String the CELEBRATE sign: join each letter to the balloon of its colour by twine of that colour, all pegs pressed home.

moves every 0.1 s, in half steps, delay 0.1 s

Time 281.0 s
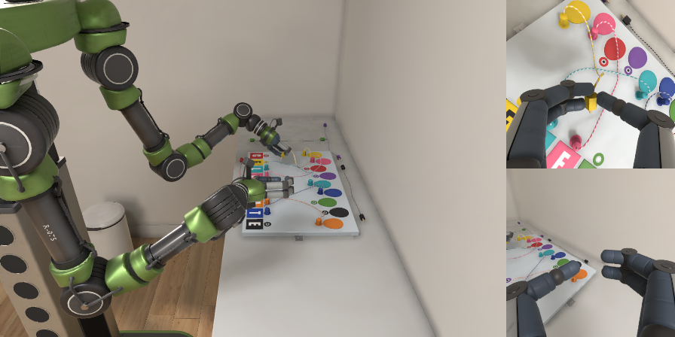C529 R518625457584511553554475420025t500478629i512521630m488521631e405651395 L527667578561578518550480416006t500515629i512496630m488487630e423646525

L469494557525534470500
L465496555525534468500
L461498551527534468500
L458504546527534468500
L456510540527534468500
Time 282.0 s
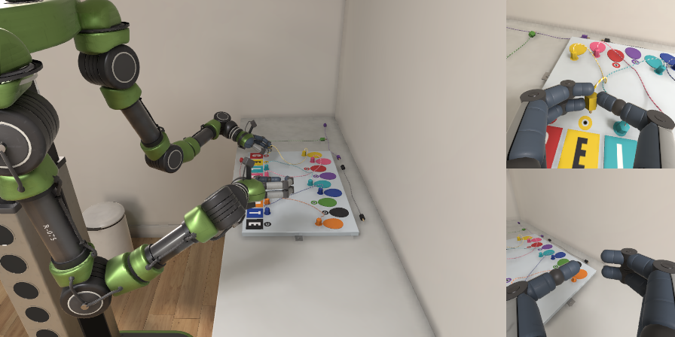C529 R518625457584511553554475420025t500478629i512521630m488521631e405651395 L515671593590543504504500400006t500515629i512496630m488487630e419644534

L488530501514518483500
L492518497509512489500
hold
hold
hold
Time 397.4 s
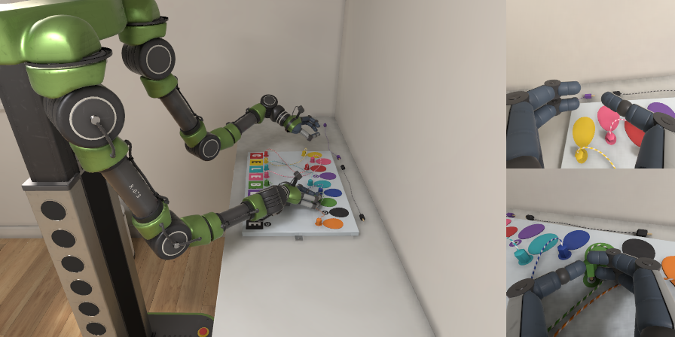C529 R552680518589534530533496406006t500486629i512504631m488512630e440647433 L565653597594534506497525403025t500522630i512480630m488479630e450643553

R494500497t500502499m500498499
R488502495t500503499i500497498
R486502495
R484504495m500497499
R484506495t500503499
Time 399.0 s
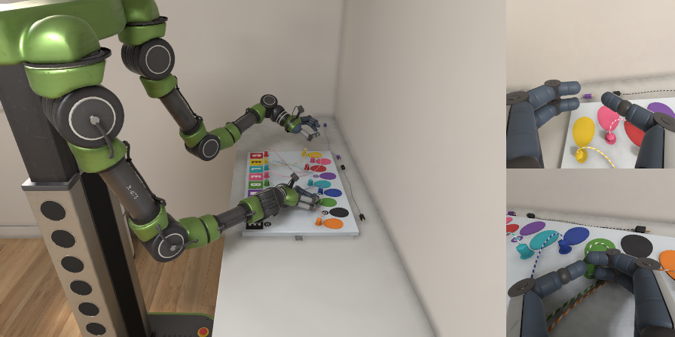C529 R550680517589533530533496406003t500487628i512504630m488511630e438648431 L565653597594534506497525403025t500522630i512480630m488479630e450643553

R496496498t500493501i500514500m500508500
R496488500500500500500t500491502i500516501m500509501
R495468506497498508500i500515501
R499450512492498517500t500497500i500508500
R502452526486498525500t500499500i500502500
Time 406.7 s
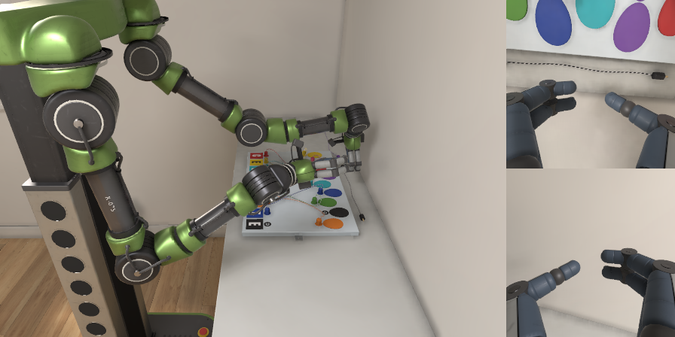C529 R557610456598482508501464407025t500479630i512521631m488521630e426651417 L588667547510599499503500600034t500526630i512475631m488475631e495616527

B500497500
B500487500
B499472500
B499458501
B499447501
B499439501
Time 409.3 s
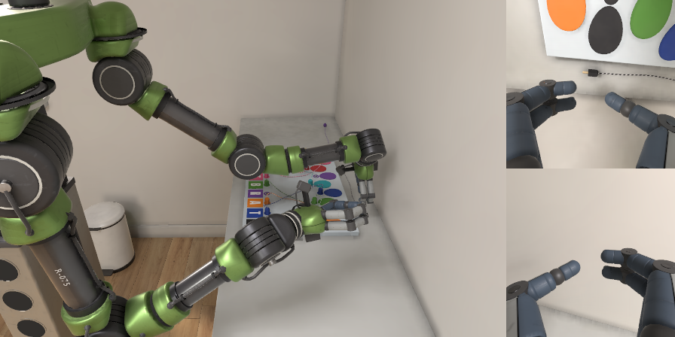C529 R554610406598482509502464407025t500478630i512521631m488521630e423651366 L585667497510599499503500600034t500526630i512475631m488475631e492616477

L505558507
L507584509
L509590509
L508584505
L506572503
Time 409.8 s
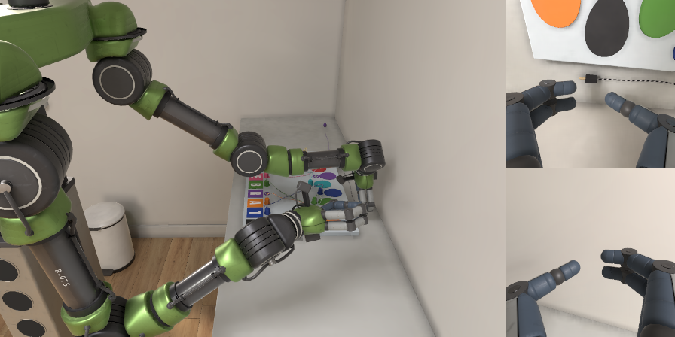C529 R554610406598482509502464407025t500479630i512521631m488521630e423651366 L586680498510600499503500600034t500526630i512475631m488475631e495612478

L504552500502500498500
L500534500
L498522498
L496512498
hold
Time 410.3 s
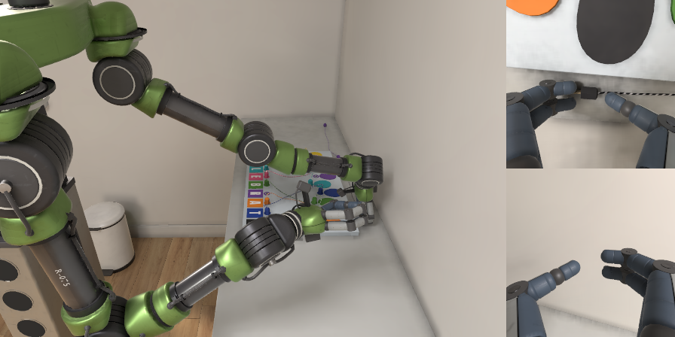C529 R554610406598482509502464407025t500479630i512521631m488521630e423651366 L588689498510599500503500600034t500526630i512475631m488475631e499605478

hold
hold
hold
Lt500495500i500505500m500505500
L494502499
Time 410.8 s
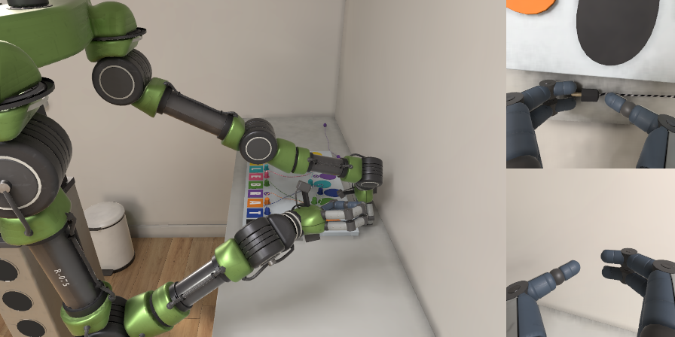C529 R554610406598482509502464407025t500479630i512521631m488521630e423651366 L588689498511599500503499600034t500526629i512475631m488475631e500605478

Li500505500m500505500
Lt500496500i500505500m500505500
Lt500496500i500505500m500505500
Lt500496501i500505500m500505500
Lt500499500i500501500m500501500
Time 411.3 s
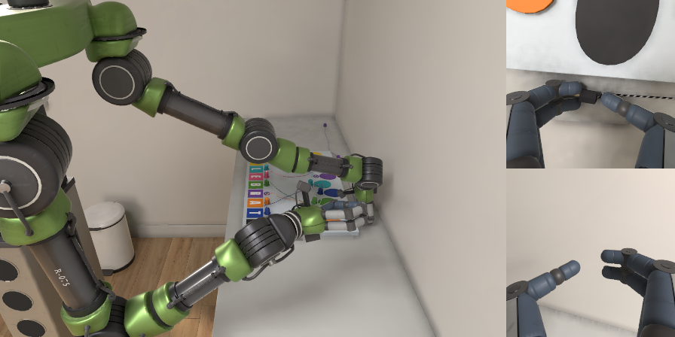C529 R554610406598482509502464407025t500479630i512521631m488521630e423651366 L588690499511599500503499600022t500521629i512482631m488482631e500604478

Lt500496499i500503499m500502499
L494502497t500495497i500504498m500503498
Lt500495498
hold
hold
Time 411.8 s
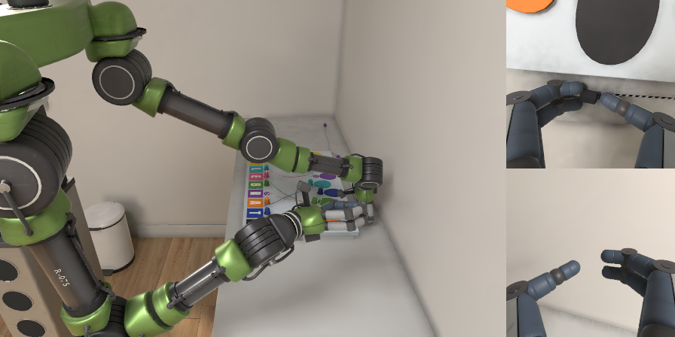C529 R554610406598482509502464407025t500479630i512521631m488521630e423651366 L588690499511599500503499600020t500520629i512482631m488483630e500604478

hold
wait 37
L494496499
L494486499
L492464499
L490434499
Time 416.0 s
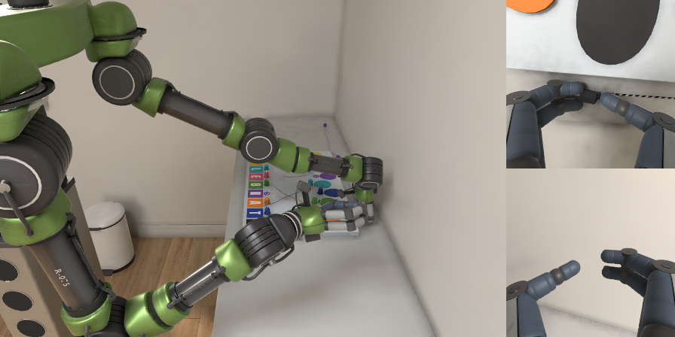C529 R554610406598482509502464407025t500479630i512521631m488521630e423651366 L588689498510599500503499600020t500520629i512482631m488484630e499607478

L484424505500492498500
L475442512500478498500
L468470521500466498500
L465488527500458498500
L465496531500454498500
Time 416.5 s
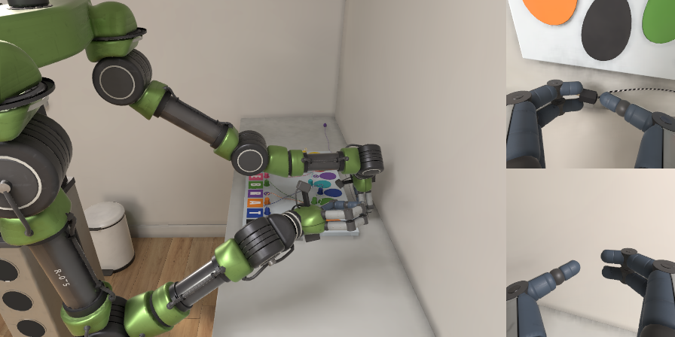C529 R554610406598482509502464407025t500479630i512521631m488521630e423651366 L584679500511599502492499600020t500520629i512482631m488484630e493614478

L465498531502452496500
L465498531502452496500
L465498531502452496500
L465496531502452496500
L465498531502452498500
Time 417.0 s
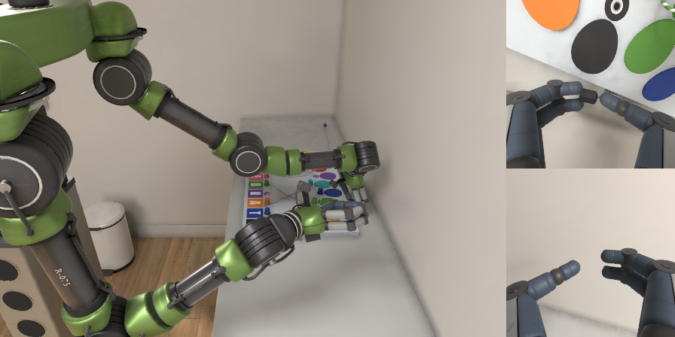C529 R554610406598482509502464407025t500479630i512521631m488521630e423651366 L578679507513599506461499592020t500520629i512482631m488484630e492616481

L465498531502452498500
L465498531500452498500
L465498531500452496500
L465498529502452496500
L470506523502460498500
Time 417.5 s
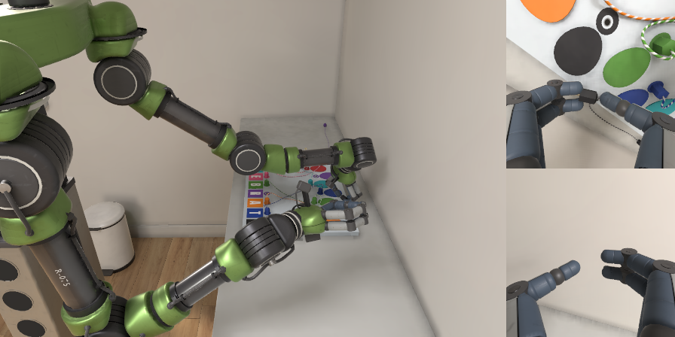C529 R554610406598482509502464407025t500479630i512521631m488521630e423651366 L573679512512599511436500577020t500520629i512482631m488484630e491616483

L480520516502474498500
L489530507500486500500
L496530502
L496522500
hold
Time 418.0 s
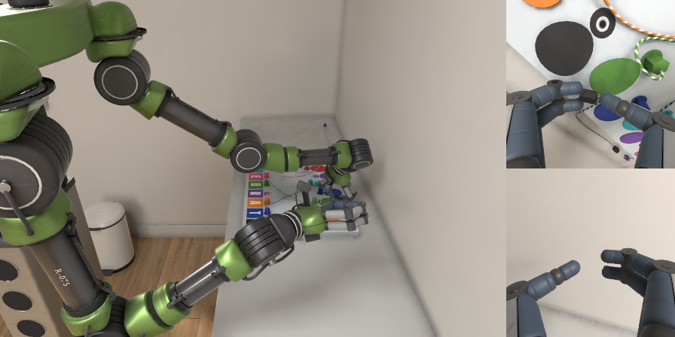C529 R554610406598482509502464407025t500479630i512521631m488521630e423651366 L569683516511599514423500563020t500520629i512482631m488484630e492615485

hold
hold
hold
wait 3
Lt500497499i500502499m500501500
Lt500501500i500499500m500497501
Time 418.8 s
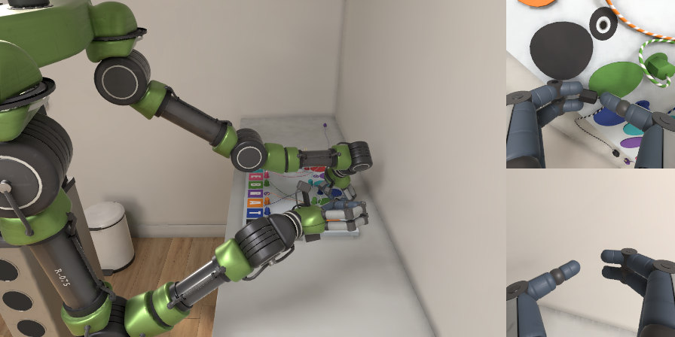C529 R554610406598482509502464407025t500479630i512521631m488521630e423651366 L569684516511599513423500563020t500520629i512482631m488484630e492615485

Lt500503500i500496500m500494501
Lt500504500i500496500m500493501
Li500496500m500494501
Li500498500m500497500
L498488498m500499500
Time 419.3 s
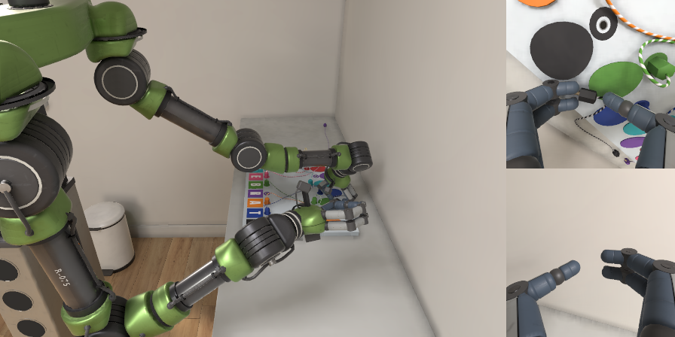C529 R554610406598482509502464407025t500479630i512521631m488521630e423651366 L569684516511599513423500563030t500524629i512477631m488477631e492615485

L498476498
L498472498498508500500
L498476500498518500500
L498480500496530502500
L498484502494540503500
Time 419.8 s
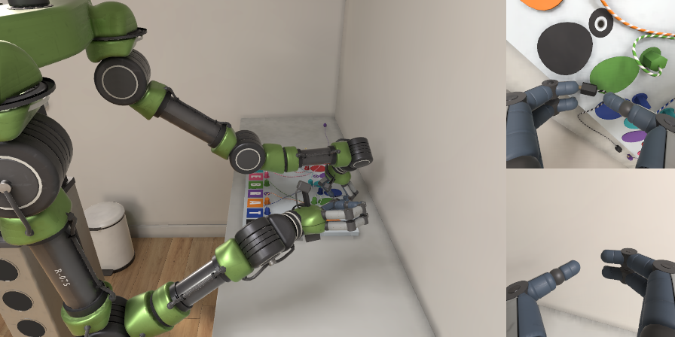C529 R554610406598482509502464407025t500479630i512521631m488521630e423651366 L569681516511599512428500569030t500524629i512477631m488477631e490618485

L498484502494546503500
L496488502496550504500
L496490502496552504500
L496490500498552504500
L496492500498552504500
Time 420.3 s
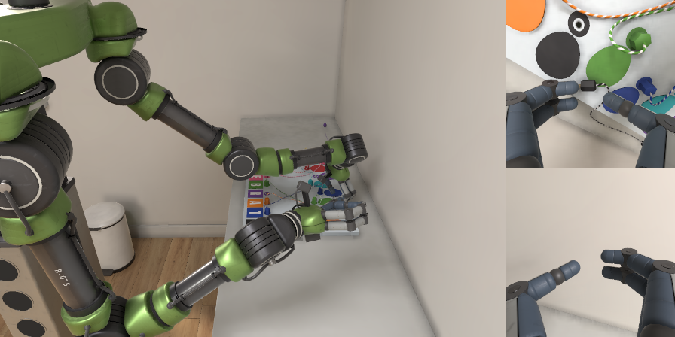C529 R554610406598482509502464407025t500479630i512521631m488521630e423651366 L569679516511599505451502587030t500524629i512477631m488477631e486622485

L498490500498552502500
L496490500498552502500
L498488500498552502500
L496488500500552502500
L498486500500552502500
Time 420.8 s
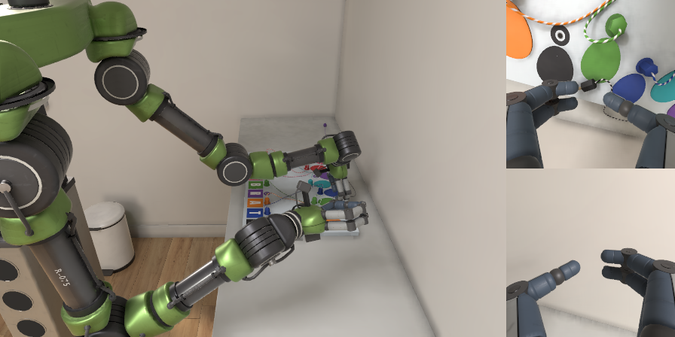C529 R554610406598482509502464407025t500479630i512521631m488521630e423651366 L569677516510600499487503599030t500524629i512477631m488477631e481627485

L498486500500552502500
L498486500500552502500
L498486500500552502500
L498488500502552500500
L498488500502552500500
